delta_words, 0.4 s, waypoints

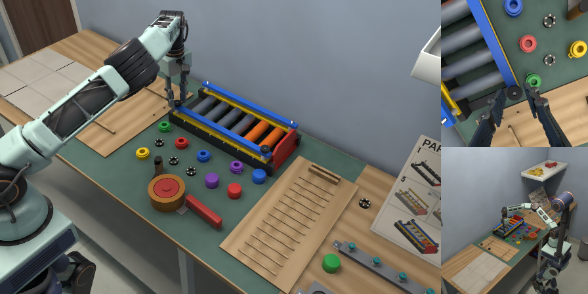R -131 805 1046, 0 100 0, -72 0 -70, 40. Base. Camera 924, 2 70 71, 100 -2 0

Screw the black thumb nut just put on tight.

R left 1 down 3 ccw 42 close 40
